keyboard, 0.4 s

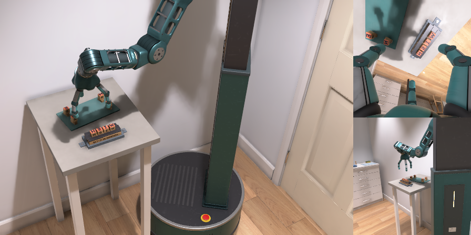R -281 1050 1307, 0 100 0, 51 0 -86, 126, tips 0 -72 153, 62 36 153, -62 36 153. Base. Camera 2005, 3 64 76, 100 -4 0

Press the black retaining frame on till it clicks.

esc
